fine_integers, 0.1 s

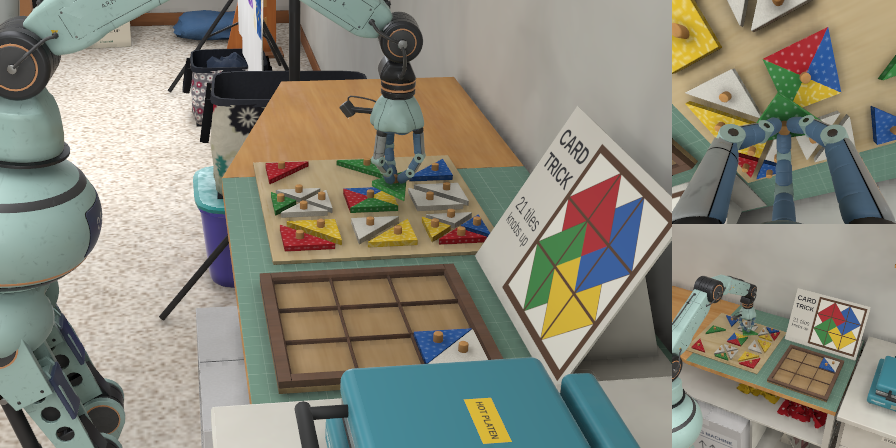R 622 -59 81, 1 0 -100, 80 60 0, 8, tips 0 -12 146, 11 6 146, -10 6 146. Base. Camera 242 -1875 842, 14 90 -42, 99 -14 2
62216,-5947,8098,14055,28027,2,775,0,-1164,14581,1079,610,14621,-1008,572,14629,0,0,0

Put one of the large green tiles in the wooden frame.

60363,-10909,8297,11844,29121,-31,0,0,157,13847,-838,-444,13383,848,-485,13390,0,-16,0
